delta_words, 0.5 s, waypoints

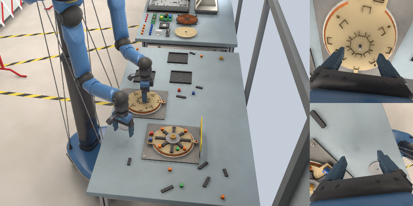R -163 1244 1232, 0 100 0, -87 0 48, 84. L -54 1253 1537, 1 100 -1, 13 1 99, 91. Base. Camera 2174, 0 65 76, 100 0 0

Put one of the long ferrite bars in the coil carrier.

R right 1 L right 181 down 14 away 46 tipaway 1 cw 8 close 53 B500500500
